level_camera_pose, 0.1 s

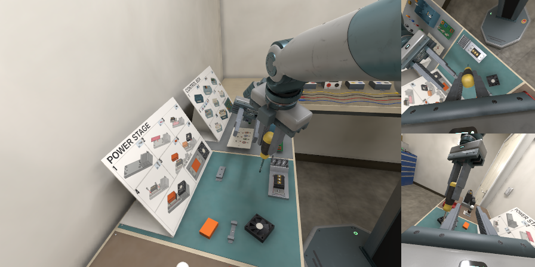R 102 332 525, -31 13 -94, -92 -31 26, 48. L 149 332 461, 0 94 35, 51 31 -80, 29. Camera 556, -5 51 86, 99 10 0
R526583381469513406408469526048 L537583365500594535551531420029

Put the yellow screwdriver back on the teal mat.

L533582363499588548591520464018
